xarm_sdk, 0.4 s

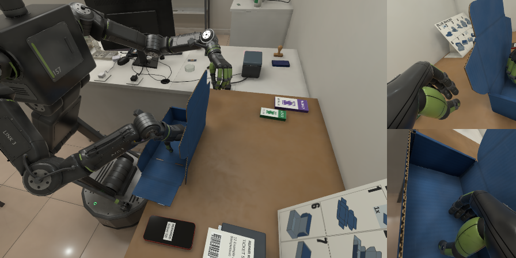R 500 -58 17, -3 2 -100, 59 81 0, 52, tips 14 13 124, 20 81 125, 4 80 124, -12 82 122, -28 85 109. L 613 177 149, 1 -50 -86, -68 63 -38, 5, tips 15 -37 124, 21 -57 125, 4 -57 125, -13 -58 122, -28 -59 110. Base. Camera 708 -509 609, -20 67 -72, 97 24 -6
right.set_servo_cartesian([499.8, -58.5, 16.7, -179.9, -1.7, 144.1])
right.set_gripper_position(462)
right.move_thumb(14.5, 13.4, 123.8)
right.move_index(20.1, 81.0, 124.9)
right.move_middle(4.0, 80.2, 124.1)
right.move_ring(-12.5, 82.3, 121.9)
right.move_little(-27.5, 84.7, 108.8)
left.set_servo_cartesian([613.1, 177.2, 149.5, -156.4, -19.6, -141.3])
left.set_gripper_position(45)
left.move_thumb(14.7, -37.0, 124.2)
left.move_index(21.0, -57.1, 124.8)
left.move_middle(3.9, -56.9, 125.1)
left.move_ring(-12.8, -57.7, 121.7)
left.move_little(-27.9, -59.3, 109.6)
base.move(0.0, 0.0, 0.0)

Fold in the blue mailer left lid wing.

right.set_servo_cartesian([494.8, -62.7, -2.1, -177.4, -2.0, 144.0])
right.set_gripper_position(475)
right.move_thumb(14.7, 12.6, 124.0)
right.move_index(20.5, 81.3, 125.6)
right.move_middle(4.0, 81.7, 125.0)
right.move_ring(-12.5, 82.5, 121.9)
right.move_little(-27.6, 84.8, 108.7)
left.set_servo_cartesian([593.6, 138.5, 149.5, -156.4, -19.7, -140.0])
left.move_thumb(14.8, -36.7, 124.3)
left.move_index(21.0, -57.4, 125.1)
left.move_middle(4.0, -56.7, 125.3)
left.move_ring(-12.8, -57.8, 121.7)
left.move_little(-27.9, -60.1, 109.6)
